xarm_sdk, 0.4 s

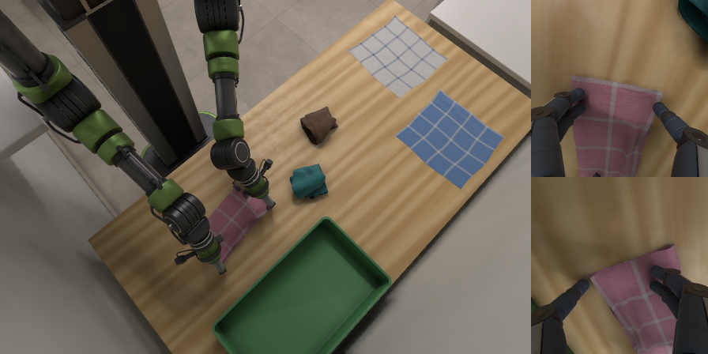R 502 -202 798, 2 -1 -100, -98 19 -2, 84, tips 0 -51 145, 12 50 147, -12 50 147. L 456 -2 797, 0 0 -100, 99 16 0, 94, tips 0 56 146, 12 -55 147, -12 -56 147. Base. Camera 675 -167 1750, -24 23 -94, 68 74 1
right.set_servo_cartesian([501.8, -202.2, 798.3, -179.1, -0.2, -100.7])
right.set_gripper_position(567)
right.move_thumb(0.0, -51.4, 145.3)
right.move_index(11.5, 50.0, 147.0)
right.move_middle(-11.5, 49.6, 147.0)
left.set_servo_cartesian([456.5, -2.5, 796.8, -179.7, 0.2, 99.4])
left.set_gripper_position(636)
left.move_thumb(0.0, 56.0, 145.6)
left.move_index(11.5, -55.2, 146.6)
left.move_middle(-11.5, -55.7, 146.7)
base.move(0.0, 0.0, 0.0)

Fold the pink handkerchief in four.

right.set_servo_cartesian([501.4, -202.3, 796.3, -178.8, -0.2, -100.7])
right.set_gripper_position(564)
right.move_thumb(0.0, -51.6, 145.3)
right.move_index(11.5, 50.8, 147.3)
right.move_middle(-11.5, 48.4, 147.3)
left.set_servo_cartesian([460.1, -1.0, 794.2, -179.9, 0.1, 99.4])
left.set_gripper_position(311)
left.move_thumb(0.0, 27.1, 143.1)
left.move_index(11.5, -32.0, 145.9)
left.move_middle(-11.5, -33.3, 146.1)
base.move(-0.1, 0.0, 0.0)
